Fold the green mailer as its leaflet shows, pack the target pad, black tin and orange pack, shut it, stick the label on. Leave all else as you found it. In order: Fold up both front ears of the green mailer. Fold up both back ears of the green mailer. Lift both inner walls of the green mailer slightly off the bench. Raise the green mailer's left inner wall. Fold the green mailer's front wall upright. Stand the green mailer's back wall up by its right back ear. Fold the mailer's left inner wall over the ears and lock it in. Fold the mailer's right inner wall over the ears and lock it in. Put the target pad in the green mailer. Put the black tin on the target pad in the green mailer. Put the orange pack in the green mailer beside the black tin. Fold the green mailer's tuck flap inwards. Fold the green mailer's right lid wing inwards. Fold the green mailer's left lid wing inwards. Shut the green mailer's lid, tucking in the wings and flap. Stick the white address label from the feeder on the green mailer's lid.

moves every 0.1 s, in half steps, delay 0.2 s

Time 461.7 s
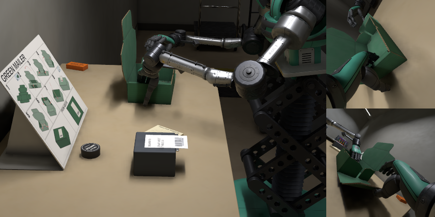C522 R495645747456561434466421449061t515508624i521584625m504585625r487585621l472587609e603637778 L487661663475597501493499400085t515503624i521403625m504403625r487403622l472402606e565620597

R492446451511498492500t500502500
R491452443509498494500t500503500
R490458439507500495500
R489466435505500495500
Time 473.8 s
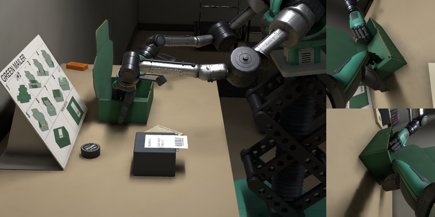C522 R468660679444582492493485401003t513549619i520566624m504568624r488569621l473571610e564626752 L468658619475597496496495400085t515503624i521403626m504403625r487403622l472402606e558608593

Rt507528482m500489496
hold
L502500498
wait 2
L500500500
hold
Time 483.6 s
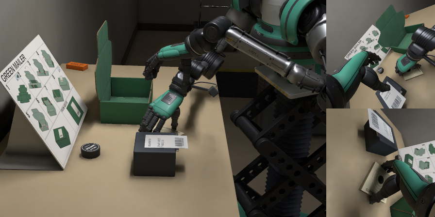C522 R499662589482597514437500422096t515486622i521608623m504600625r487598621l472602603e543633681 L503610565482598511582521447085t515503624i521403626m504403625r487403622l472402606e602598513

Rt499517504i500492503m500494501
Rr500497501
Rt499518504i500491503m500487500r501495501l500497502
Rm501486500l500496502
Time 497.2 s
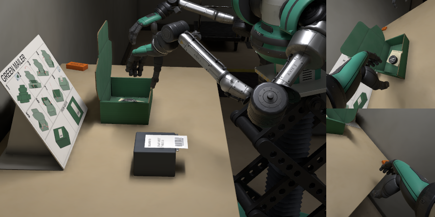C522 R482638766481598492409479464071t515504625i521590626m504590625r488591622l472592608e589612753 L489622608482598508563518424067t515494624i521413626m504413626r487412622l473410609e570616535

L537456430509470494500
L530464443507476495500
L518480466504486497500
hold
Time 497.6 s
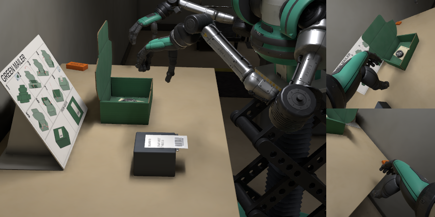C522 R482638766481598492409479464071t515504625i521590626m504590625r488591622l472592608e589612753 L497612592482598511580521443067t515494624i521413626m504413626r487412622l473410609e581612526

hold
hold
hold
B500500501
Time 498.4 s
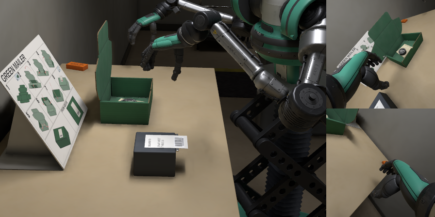C522 R479638764481598492410479461071t515504625i521590626m504590625r488591622l472592608e586612755 L500611588482598511583521449067t515494624i521413626m504413626r487412622l473410609e586612526

B483467559
B482463566
B481460571
L498500500 B481460573
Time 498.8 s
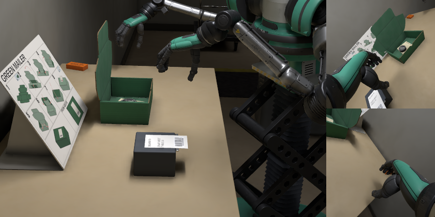C522 R463638756483598488418479447071t515504625i521590626m504590625r488591622l472592608e570612764 L514610586481598508591521464067t515494624i521413626m504413626r487412622l473410609e609612539

B481461571
B483464565
B485469556
B487475546
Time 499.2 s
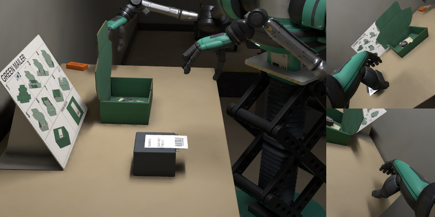C522 R445638741486598485431479430071t515504625i521590626m504590625r488591622l472592608e548612772 L531610586479598503596521484067t515494624i521413626m504413626r487412622l473410609e634612560

B490482533
B495490519
hold
hold
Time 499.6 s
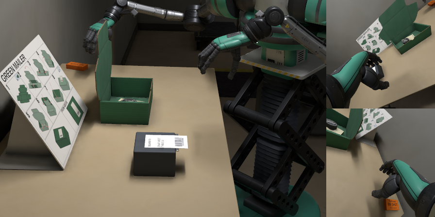C522 R437638733487598483439479424071t515504625i521590626m504590625r488591622l472592608e537612774 L540610588479598501598521494067t515494624i521413626m504413626r487412622l473410609e644612572

hold
hold
hold
hold
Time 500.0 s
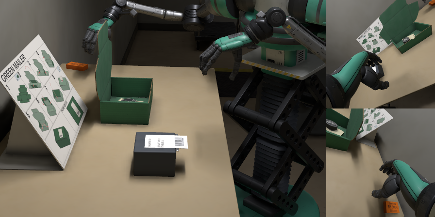C522 R437638732487598483439479424071t515504625i521590626m504590625r488591622l472592608e537612774 L540610587479598501598521494067t515494624i521413626m504413626r487412622l473410609e644612572

hold
hold
Re498510492
Re495530476
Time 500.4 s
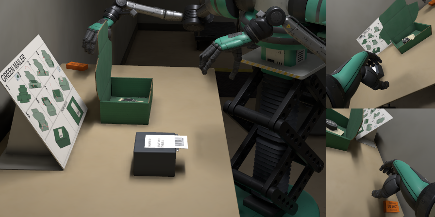C522 R437638732487598483439479424071t515504625i521590626m504590625r488591622l472592608e537612774 L540610587479598501598521494067t515494624i521413626m504413626r487412622l473410609e644612572

R500500502e492546461
Re490550451
R500498500e488546447
Re485542446
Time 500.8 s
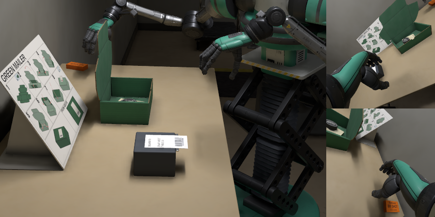C522 R438638732487598483439479424071t515504625i521590626m504590625r488591622l472592608e535620766 L540610587479598501598521494067t515494624i521413626m504413626r487412622l473410609e644612572

Re483538442
R498500500e482532440
Re480526439
Re486518458
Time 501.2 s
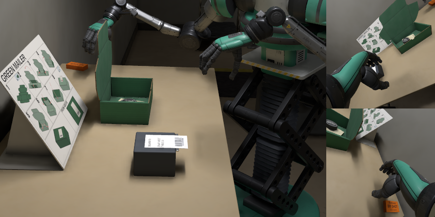C522 R437638732488598483439479424071t515504625i521590626m504590625r488591622l472592608e532629754 L540610587479598501598521494067t515494624i521413626m504413626r487412622l473410609e644612572

hold
hold
R500498502
hold
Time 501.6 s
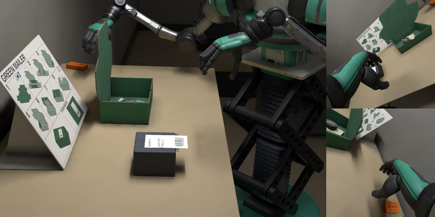C522 R437638732488598483439479424071t515504625i521590626m504590625r488591622l472592608e530631748 L540610587479598501598521494067t515494624i521413626m504413626r487412622l473410609e644612572

R500502502500500502500
R487520509505496507500
R473544518512492510500
R455554521518492511500
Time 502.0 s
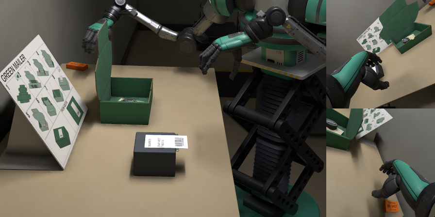C522 R436640733486598484441479422071t515504625i521590626m504590625r488591622l472592608e530631749 L540610587479598501598521494067t515494624i521413626m504413626r487412622l473410609e644612572

R445550519523492512500
R440532526524492510500
R442516538524492506500
R446502557519490502500
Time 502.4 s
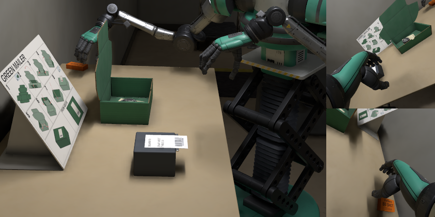C522 R425650738480598499447488416071t515504625i521590626m504590625r488591622l472592608e524626750 L540610587479598501598521494067t515494624i521413626m504413626r487412622l473410609e644612572

R448494576515488501500
R456490578510488498500
R469488569507490496500
R484492544504494499500
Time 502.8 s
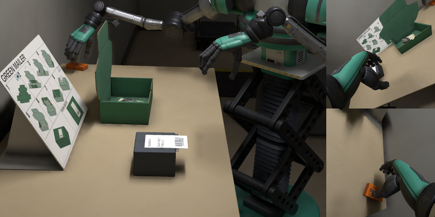C522 R414650753479598508455498411071t515504625i521590626m504590625r488591622l472592608e512611753 L540610587479598501598521494067t515494624i521413626m504413626r487412622l473410609e644612572

R495496517
hold
R500500500502500500500
hold
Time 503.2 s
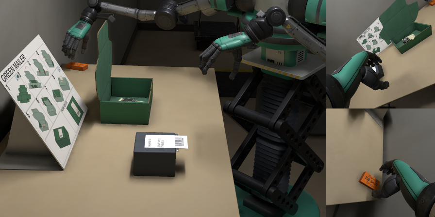C522 R412649759480598509457499410071t515504625i521590626m504590625r488591622l472592608e508604753 L540610587479598501598521494067t515494624i521413626m504413626r487412622l473410609e644612572

hold
R500516500500498500500i500499500m500498500r500498500l500496501
R500534500t500503500i500496500m500495500r500495500l500493501
R500544498500496500500m500495500r500495500l500493501
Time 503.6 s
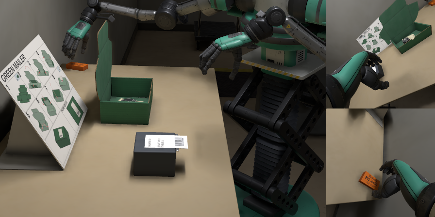C522 R412650759480597509458500409071t515504625i521590626m504590625r488591622l472591609e507604753 L540610587479598501598521494067t515494624i521413626m504413626r487412622l473410609e644612572

R500544498i500496500m500495500r500495500l500495500
R500542500500496500500t500503500i500496500m500495500r500495500l500496500
R500536500i500496500m500495500r500495500l500496500
R500520500t500503500i500495500m500495500r500495500l500496500
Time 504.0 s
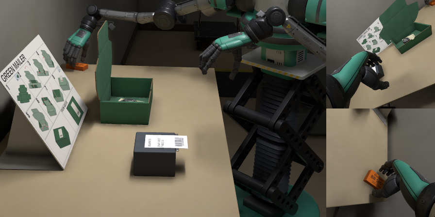C522 R412660759480598509460500408062t515507625i521585626m504583625r488584622l473582609e505603751 L540610587479598501598521494067t515494624i521413626m504413626r487412622l473410609e644612572

Rt500503500i500495500m500495500r500495500l500496500
Rt500503500i500495500m500495500r500495500l500496500
R500504500t500504500i500495500m500495500r500495500l500496500
Rt500504500i500495500m500495500r500495500l500496500
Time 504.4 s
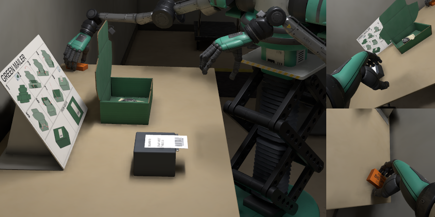C522 R412662759479597508461500408053t515510625i521581626m504576625r488577622l473577609e504602750 L540610587479598501598521494067t515494624i521413626m504413626r487412622l473410609e644612572

Rt500504500i500495500m500495500r500495500l500495500
Rt500505500i500495500m500495500r500495500l500495500
Rt500505500i500495500m500495500r500495500l500495500
Rt500502500i500495500m500501500r500495500l500495500
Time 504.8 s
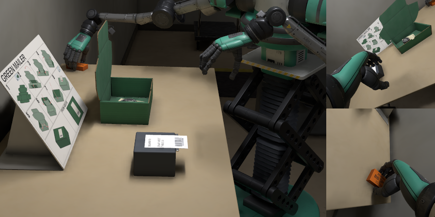C522 R412662759479597508461499408044t515515625i521578626m504571625r488571622l473571609e504602750 L540610587479598501598521494067t515494624i521413626m504413626r487412622l473410609e644612572

Rt500501500i500494500r500498500l500495500
Ri500494500r500501500l500495500
Ri500494500l500495500
Ri500493500l500495500
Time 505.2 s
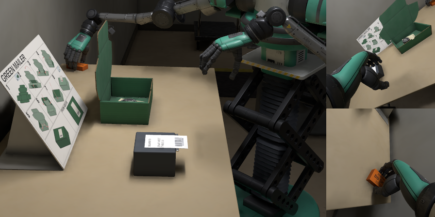C522 R412662759479597508461499408042t516516625i521575626m504571625r488569622l473565609e504602750 L540610587479598501598521494067t515494624i521413626m504413626r487412622l473410609e644612572

Ri500493500l500495500
Ri501492500l500495500
Ri501494499l500494500
Rt500510498i500494498m500498499r500499500l500508500
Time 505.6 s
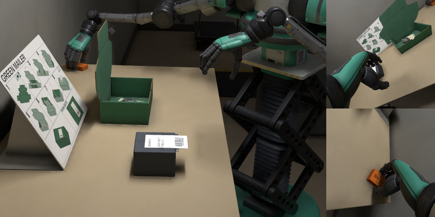C522 R412662759479597508461499408041t516516625i520572626m504572625r488570622l473559609e504602750 L540610587479598501598521494067t515494624i521413626m504413626r487412622l473410609e644612572

Rt500516497i500492498m500496499r500498499
Rt501520496i500490497m500496499r500497499
Rt501518497i500489498m500496499
hold
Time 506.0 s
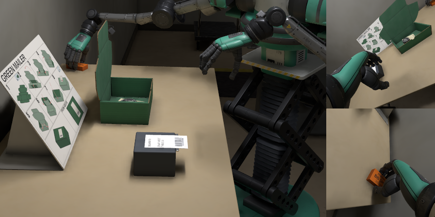C522 R412662759479597508461499408037t516518624i521571626m504571625r488570622l473566609e504602750 L540610587479598501598521494067t515494624i521413626m504413626r487412622l473410609e644612572

R502502502 L504500499
R502484502 L526508489500500502500
R502464500500498500500 L552518475501502504500
R510454490500496500500t500512498i500491498m500497499r500498500 L577524465501502506500
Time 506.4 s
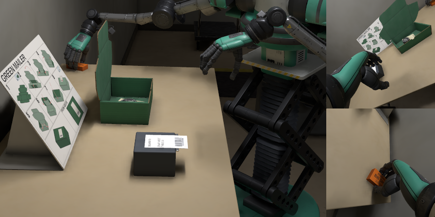C522 R412661759480598508461500408037t516519625i521571626m504571625r488570622l473567609e505603750 L542611586479598501598521494067t515494624i521413626m504413626r487412622l473410609e648611573

R524460479500494500500 L590528460501502506500e634450527
R540472466500488500500t500514497i499490497 L583526463501502506500e618456538
R550476455500486500500t500516497i499489497m500496499r500497499 L571524470501504504500e576508554
R559480446500484500500t500518497 L573526467501504504500e553550571
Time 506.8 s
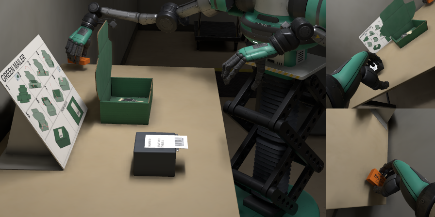C522 R415654756479597508464500407037t516518625i521570626m504570625r488570622l473567609e509607753 L557616579475597502596525493067t515494624i521413626m504413626r487412622l473410609e668606576

R569480436500480500500 L584530459501502504500
R578476430500478500500 L593532455501502504500
R581474425498478500500 L597534456501502506500
R579478423498478498500 L590532460501502506500
